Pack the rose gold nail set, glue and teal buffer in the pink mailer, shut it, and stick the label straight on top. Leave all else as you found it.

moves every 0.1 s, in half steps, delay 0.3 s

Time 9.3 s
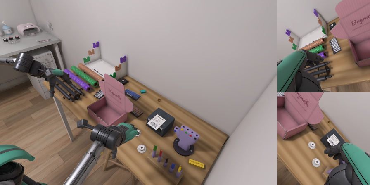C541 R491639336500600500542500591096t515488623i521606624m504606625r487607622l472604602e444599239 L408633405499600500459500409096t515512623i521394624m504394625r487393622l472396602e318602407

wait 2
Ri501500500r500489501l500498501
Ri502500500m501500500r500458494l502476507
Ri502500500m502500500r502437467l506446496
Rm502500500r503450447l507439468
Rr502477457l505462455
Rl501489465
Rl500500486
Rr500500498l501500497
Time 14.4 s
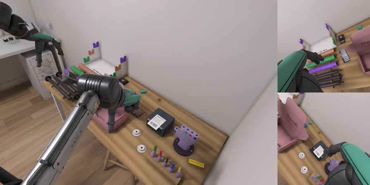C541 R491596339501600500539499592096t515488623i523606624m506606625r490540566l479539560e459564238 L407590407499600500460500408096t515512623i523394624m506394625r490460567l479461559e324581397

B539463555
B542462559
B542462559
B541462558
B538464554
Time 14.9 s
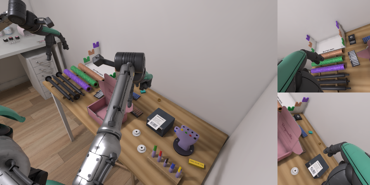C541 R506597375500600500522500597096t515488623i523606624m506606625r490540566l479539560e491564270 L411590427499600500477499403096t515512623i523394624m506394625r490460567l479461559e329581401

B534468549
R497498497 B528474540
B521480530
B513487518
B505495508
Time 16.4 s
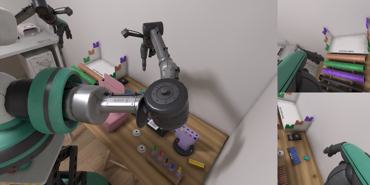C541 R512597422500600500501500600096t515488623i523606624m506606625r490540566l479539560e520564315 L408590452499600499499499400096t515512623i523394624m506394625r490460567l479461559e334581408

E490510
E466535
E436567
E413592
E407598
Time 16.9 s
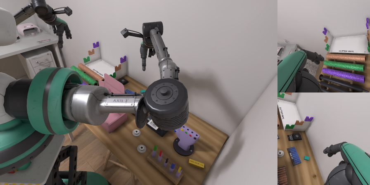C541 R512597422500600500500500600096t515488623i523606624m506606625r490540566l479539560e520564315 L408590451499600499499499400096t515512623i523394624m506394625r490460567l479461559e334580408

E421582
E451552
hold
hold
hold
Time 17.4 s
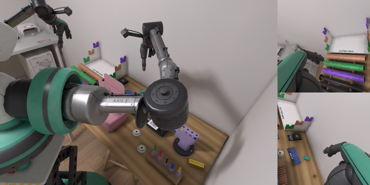C541 R512597422500600500500500600096t515488623i523606624m506606625r490540566l479539560e520564315 L408590451499600499499499400096t515512623i523394624m506394625r490460567l479461559e334580408

hold
hold
hold
R500518503502484499500t500504501i500493501m500496500
R499538506502470499500t500509501i500488501m500491500
R501546507503462500500t500511501i501487501m500488500
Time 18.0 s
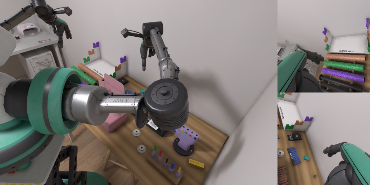C541 R512597422500600500499500600096t515488623i523605624m506606625r490540566l479539560e520564315 L408590451499600499499499400096t515512623i523394624m506394625r490460567l479461559e334580408

R502546509503462500500t500511500i501495500m500488500
R499546508503462498500t500505500i500496500m500495500
R499546508503462498500i500499500m500499500
R499546506502462499500t500507501i500495500m500497500r500500499l500500499
R499546506503462500500t500502500i500499500m500498500l501500500
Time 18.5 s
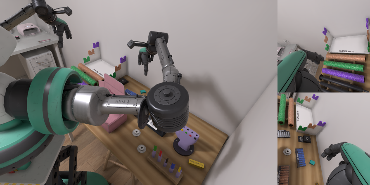C541 R512609424501600503466498594075t515502624i524591626m506592625r490540566l479539560e522568318 L408590451499600499499499400096t515512623i523394624m506394625r490460567l479461559e334580408

R499546506504462499500t500505500i500499500m500498500l500500499
R499546506503462498500t500498500i500502500l501500500
R499544506502462499500i500501500
R499544506502462499500l500500501
R498544504502462499500
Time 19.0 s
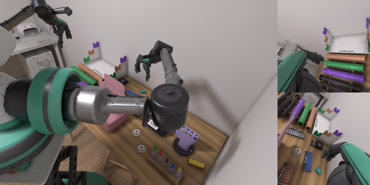C541 R511621426501600505438496579069t515506625i524589626m506590625r490540566l479539559e524573323 L408590451499600499499499400096t515512623i523394624m506394625r490460567l479461559e334580408

R498544504502462499500
R498544504504462499500
R497544502504462499500
R497542502502462499500
R497542502502462499500
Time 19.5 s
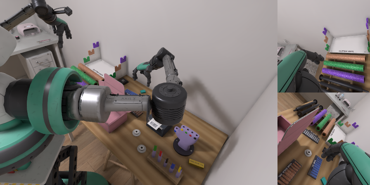C541 R511632427499600508415495553072t515503625i524590626m506590625r490540566l478539560e525579332 L408590451499600499499499400096t515512623i523394624m506394625r490460567l479461559e334580408

R494542502502462499500
R494540502502462499500
R496538501502462499500
R494540499503462498500
R492540499503462498500
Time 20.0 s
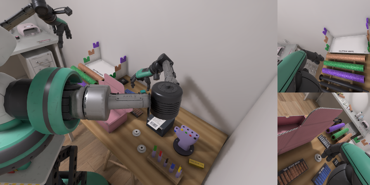C541 R510643428497600509402495520072t515503625i524590626m506590625r490540566l478539560e525585342 L408590451499600499499499400096t515512623i523394624m506394625r490460567l479461559e334580408

R492540499502462499500
R493540498502462499500
R492542496503462500500
R491542495503462500500
R488542494502462499500
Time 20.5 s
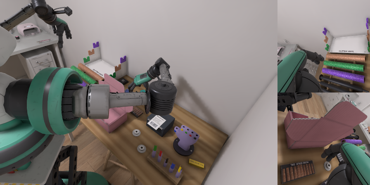C541 R508654428495599510401496485072t515503625i524590626m506590625r490540566l478539560e523591351 L408590451499600499499499400096t515512623i523394624m506394625r490460567l479461559e334580408

R488542494503462498500
R487542493503462498500
R488542491502462499500
R488542491502462499500e487512525
R487542493504462499500
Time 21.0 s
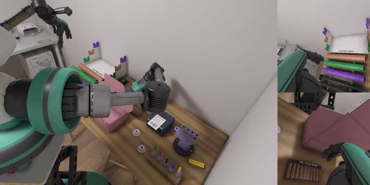C541 R505665427492599511412498452072t515503625i524590626m506590625r490540566l478539560e520597359 L408590451499600499499499400096t515512623i523394624m506394625r490460567l479461559e334580408

R487538493503464498500
R491524495500478500500
R496508498500492500500
hold
hold
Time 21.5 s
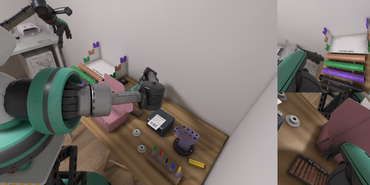C541 R502675425490599509431500428072t515503625i524590626m506590625r490540566l478539560e517601364 L408590451499600499499499400096t515512623i523394624m506394625r490460567l479461559e334580408

R497520502500502500500
R492540506500504500500
R494546505
R497538502
R498522501
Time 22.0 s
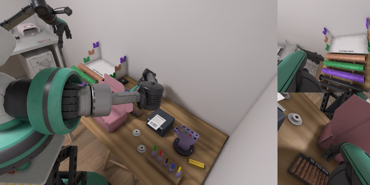C541 R501680426490599510430500428072t515503625i524590626m506590625r490540566l478539560e516603366 L408590451499600499499499400096t515512623i523394624m506394625r490460567l479461559e334580408

R500508500
Rt500503500i500495500m500495500
hold
Ri500495500m500495500
Rt500504500i500494500m500495500
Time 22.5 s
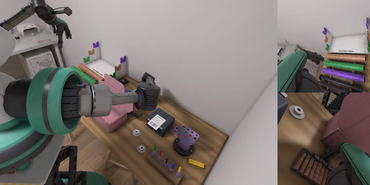C541 R501684426490599509430499429071t515503625i524590625m506588625r490540566l478539560e514605367 L408590451499600499499499400096t515512623i523394624m506394625r490460567l479461559e334580408

Rm500495500
Rt500504500m500495500
Rt500504500i500494501m500495500
Rt500504500m500495500
Rt500504500i500494500m500495500
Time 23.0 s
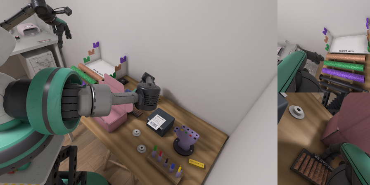C541 R501684426490599509430499429065t515505625i524589625m506581625r490540566l478539560e514605367 L408590451499600499499499400096t515512623i523394624m506394625r490460567l479461559e334580408

Rt500504500i500495500m500495500
Rt501500500m500499500
Ri500494500
hold
hold
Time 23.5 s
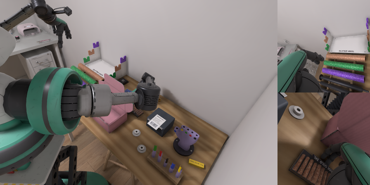C541 R501684426489599509430499429060t515506624i524587625m506576626r490540566l478539560e514605367 L408590451499600499499499400096t515512623i523394624m506394625r490460567l479461559e334580408

Ri500494500
hold
hold
Ri500494501
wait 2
Ri500495500
Ri500496500
hold
Rt500505500i500498500m500497499l500500499
Rt500510500i499496500m500495499r500501498l501500498
Rt500515499i499493500m500493498r500500497l501500497
Rr500500497
Ri500491500m500492498r500500497l501500497
Rt501513499i500490500m500490498r500500497
Rr500500497l500500498
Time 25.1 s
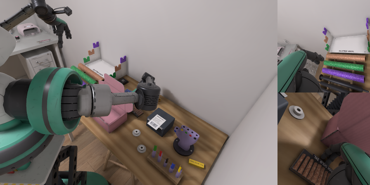C541 R501684426490599509430499429057t515510624i523587625m506576625r490540563l479539557e514605367 L408590451499600499499499400096t515512623i523394624m506394625r490460567l479461559e334580408

Rm500489498r500500497l500500498
R503492500 L483510508504504499500t500495501i501509501m500506500e469500496
R504462499t500513499i500493500r500501498l500501498 L451528518510510497500t500489501i501514501m500511500e425510488
R503436500503508500500 L423542524515514496500t500488501i500514500m500512500e399528477
R502428503503520500500 L412546523516516495500t500487500i500512500m500512500e393542467
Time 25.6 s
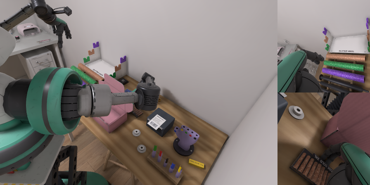C541 R501683426490599509430499429052t516510624i523578625m506576626r490540559l479540554e514605367 L405592452500600502497502400095t515509624i524400625m506397625r490460567l479461559e332580408

R504434505502530503500t499513499r500501499l500501498 L412546523518518497500t500488500i500512500m500512500e398548457
R506442511502534503500 L416546525518518497500t500487500i500513500m500512500e408554450
R509450515502536503500 L420546527518516497500t500487500i500512500m500512500
R508452519504538505500t498513499r499501499 L417548527516516495500t500489500i500511500m500512500
R506452521504538505500 L416548525516516495500t500490500i500505500m500511500
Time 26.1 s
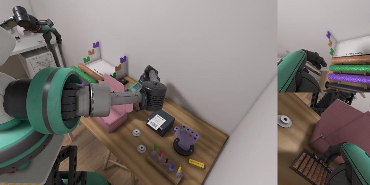C541 R502666428491599514416500446052t516510624i524578625m506576626r490541557l478541551e520598360 L384604460505599516482517403055t515489624i524422625m506417625r490460567l479461559e306591399

R506452521505538504500 L414546526518516497500t500497500i500503500m500505500
R504454522504538502500 L414546526518516497500t500498500i500501500m500504500
R506458524502538503500 L416546525518516497500t500501500m500501500
R505458526504536505500 L417548527516518495500t500493499i500504499m500504499r500500498l500500499
R505458526505536504500 L417548527516518495500t500498500i500501500m500501500r500500499l500500501
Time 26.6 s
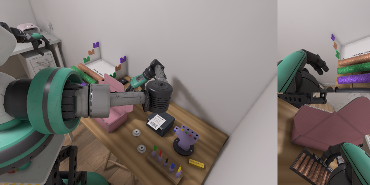C541 R504655433493598519403498474052t515510624i524578625m506576626r490542556l478541551e523593354 L364615466511595529470531410035t515479624i524429625m506428625r490460567l479461559e286599380

R506456528505538504500 L433536522515512496500t500495500i500502500m500502500l500500501
R505456529504538505500 L466516511t500501500i500498500m500499500l500500501
R506458531502536503500 Li500499500
R506458531504536502500
R504466525504528502500
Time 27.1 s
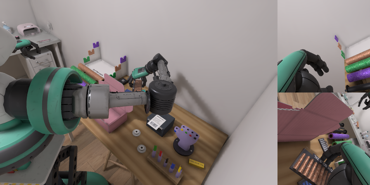C541 R505644440497597524400495508052t515510624i524578625m506576626r490542556l478541551e524589349 L346625472518591538461542418028t515475624i524432625m506431625r490460566l479461560e277599367

R501482512501514502500
R500496503501504502500t500513499m500488496r500501499 L499500498
hold
hold
B500501497
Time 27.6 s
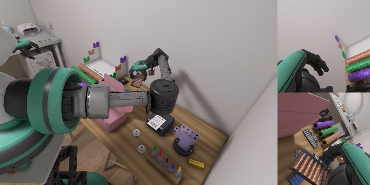C541 R506637445500597526404493527052t515510624i524578625m506576626r490542556l478541551e524587347 L347625472518591538461542418031t515477624i524430625m506430625r490460566l478461560e277599367

B499502488
B497505474
B495509460
L500498497 B494512447
R497496497 B493513438
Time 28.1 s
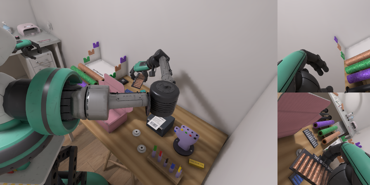C541 R511638439501597526406492532052t515510624i524578625m506576626r490543556l478541551e524587342 L353625474520591537457542420031t515477624i524430625m506430625r490460566l478461560e278599370

B492515430
B492516426
B492517423
B492516424
B492516427
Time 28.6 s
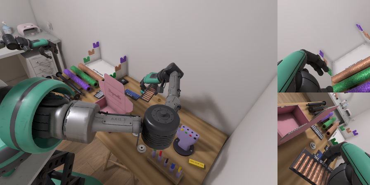C541 R525637408507597525415492551052t515510624i524578625m506576626r490543556l478541551e517587309 L378625477527591532441542431031t515477624i524430625m506430625r490460566l478461560e283599393

B493515433
B494513441
B495510452
B496507465
B498504479
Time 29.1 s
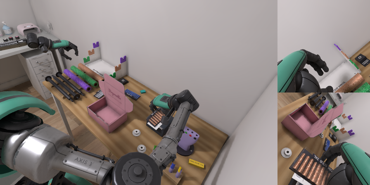C541 R533637370513597523430492571052t515510624i524578625m506576626r490543556l478541551e500587276 L408625473535591524426542448031t515477624i524430625m506430625r490460566l478461560e295599417

hold
hold
hold
hold
hold
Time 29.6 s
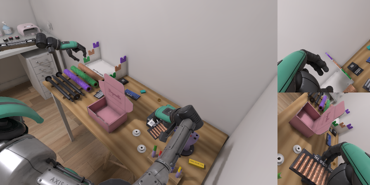C541 R534637360514597522435492576052t515510624i524578625m506576626r490543556l478541551e494587268 L417625471536591522422542454031t515477624i524430625m506430625r490460566l478461560e300599422

R463506511499516502500
R427514522499532502500
R409518527497538501500
R409518527497538503500
R411518527499538504500
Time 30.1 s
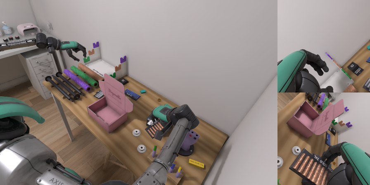C541 R525640362516597519447493585052t515510624i524578625m506576626r490543556l478541551e492585264 L417625471536591522422542453031t515477624i524430625m506430625r490460566l478461560e300599422

R413518528499538504500
R414516531498538506500
R416516531498538506500
R418518532499540504500
R420518532499540504500
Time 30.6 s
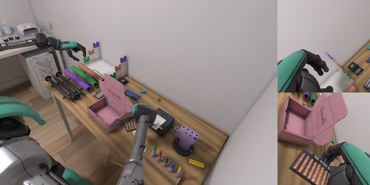C541 R504644369518598511476494597052t515510624i524578625m506576626r490543556l478541551e490582260 L416625471536591522422542453031t515477624i524430625m506430625r490460566l478461560e300599422

R424520538499540504500
R430520540499540504500
R432520545497540503500
R434520548497540503500e516572598
R436522555497540501500e507572612
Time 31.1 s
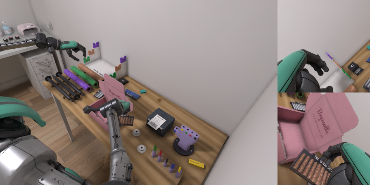C541 R484650378517598503512495599052t515510624i524578625m506576626r490543556l478541551e495592271 L416625471536591522422542453031t515477624i524430625m506430625r490460566l478461560e300599422

R438522560497538501500
R441522565497538503500
R443522565497540503500
R442522567497540501500
R445520564499536502500
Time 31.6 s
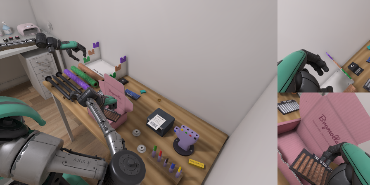C541 R467656392514599495546498589052t515510624i524578625m506576626r490543556l478541551e495612300 L416625471536591522422542453031t515477624i524430625m506430625r490460566l478461560e300599422

R465512541499522502500
R487504515
hold
hold
hold
